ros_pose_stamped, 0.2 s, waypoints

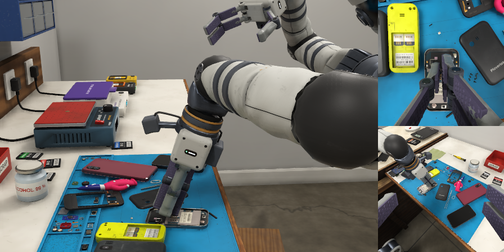R 341 -198 280, 63 60 -50, 66 -75 -5, 120. L 482 28 31, 34 -8 -94, -16 -99 3, 3. Camera 498 662 374, -8 -95 -31, -100 8 0
right_pose: {position: {x: 0.3408, y: -0.1982, z: 0.2804}, orientation: {x: -0.813, y: -0.296, z: -0.461, w: 0.199}}
right_gripper: {position: 0.1200}
left_pose: {position: {x: 0.4823, y: 0.0279, z: 0.0309}, orientation: {x: 0.982, y: -0.076, z: 0.173, w: 0.027}}
left_gripper: {position: 0.0026}

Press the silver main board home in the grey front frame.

right_pose: {position: {x: 0.3413, y: -0.1983, z: 0.2801}, orientation: {x: -0.813, y: -0.296, z: -0.460, w: 0.199}}
left_pose: {position: {x: 0.4813, y: 0.0283, z: 0.0226}, orientation: {x: 0.983, y: -0.076, z: 0.166, w: 0.025}}
left_gripper: {position: 0.0065}
